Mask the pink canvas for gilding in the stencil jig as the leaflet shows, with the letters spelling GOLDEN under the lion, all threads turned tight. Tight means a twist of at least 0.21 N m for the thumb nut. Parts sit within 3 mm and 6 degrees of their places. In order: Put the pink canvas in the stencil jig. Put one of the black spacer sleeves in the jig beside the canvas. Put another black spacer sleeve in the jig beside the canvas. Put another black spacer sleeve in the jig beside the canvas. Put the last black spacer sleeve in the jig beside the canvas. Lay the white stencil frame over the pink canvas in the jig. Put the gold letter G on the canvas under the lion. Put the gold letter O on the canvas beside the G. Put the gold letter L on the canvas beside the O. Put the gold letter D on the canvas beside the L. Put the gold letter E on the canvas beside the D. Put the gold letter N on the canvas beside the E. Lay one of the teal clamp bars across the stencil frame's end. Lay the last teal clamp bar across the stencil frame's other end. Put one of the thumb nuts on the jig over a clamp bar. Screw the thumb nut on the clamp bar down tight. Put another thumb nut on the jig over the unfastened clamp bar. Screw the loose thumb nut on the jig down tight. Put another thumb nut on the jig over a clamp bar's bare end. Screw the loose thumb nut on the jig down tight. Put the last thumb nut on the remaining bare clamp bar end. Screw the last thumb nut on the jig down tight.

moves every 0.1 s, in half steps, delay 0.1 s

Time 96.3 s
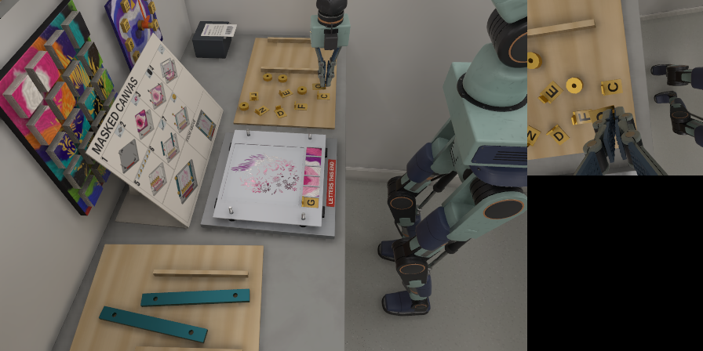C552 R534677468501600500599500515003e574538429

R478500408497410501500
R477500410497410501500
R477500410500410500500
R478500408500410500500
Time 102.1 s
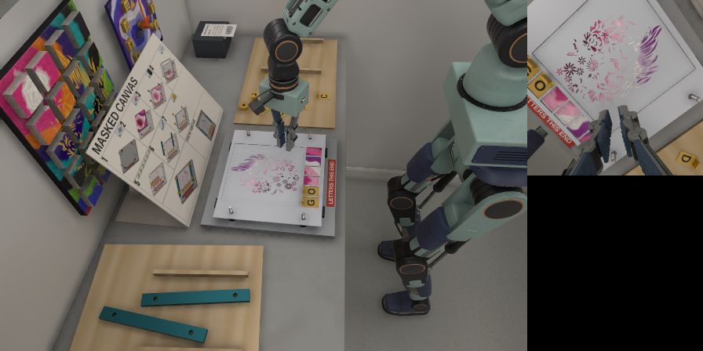C552 R502678420501600500420501560014e563546428

R470500588500538500500
R470500588500536500500
R469500589502538501500
R470500588502538501500
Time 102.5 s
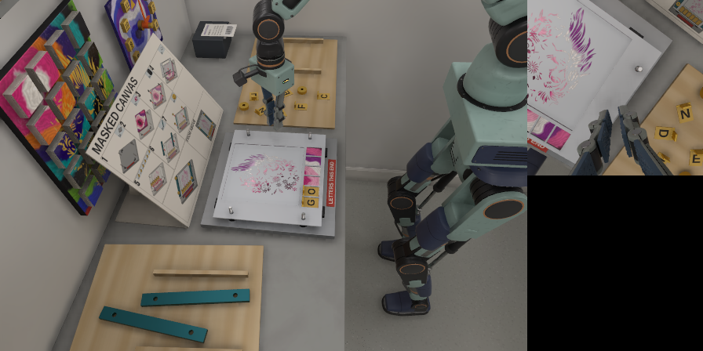C552 R496678439501600500440501580014e560549435

R470500588500538500500
R470500588500536500500
R470500588502536501500
R470500588502538501500
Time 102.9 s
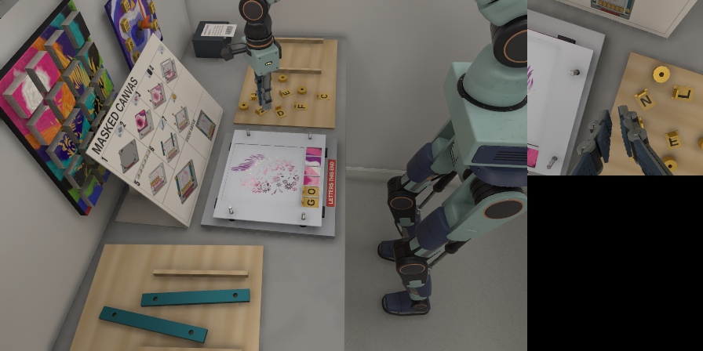C552 R490678458501600499465501594014e557555441

R470502585500538500500
R471508583502534501500
R475516572502530501500
R483530549502520501500
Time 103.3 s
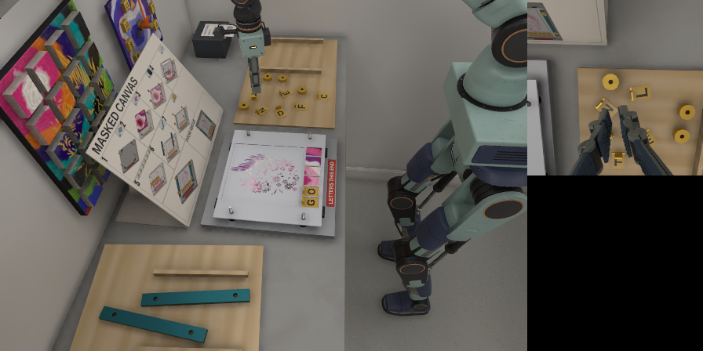C552 R483679476501600500491500600014e552564448

R493540522502510501500
R497528505
hold
R500500500
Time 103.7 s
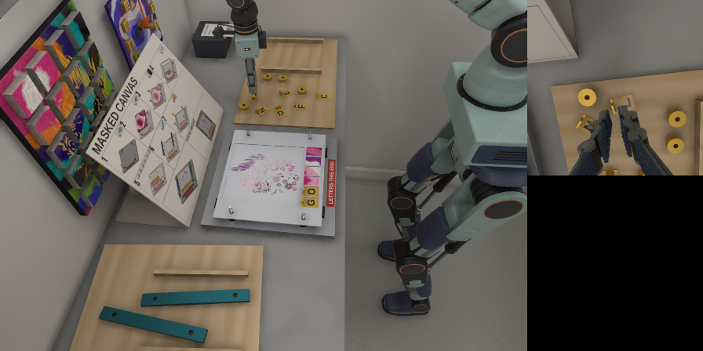C552 R482685481501600500499500600014e550569450

hold
hold
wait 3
R501516498497498501500
R500532496497496501500
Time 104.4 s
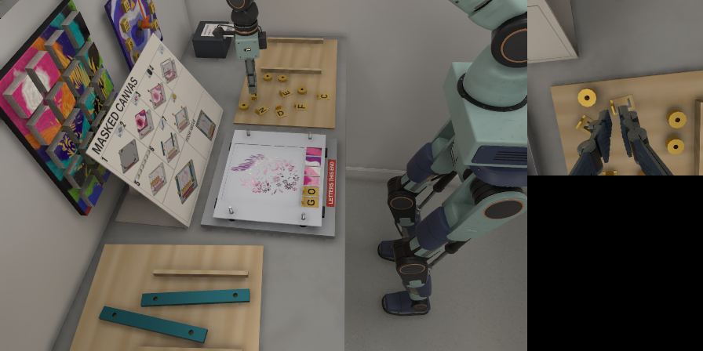C552 R482685481500600500498500600014e550569450

R501538498
R501532498
R500520500
R500508500500500500486
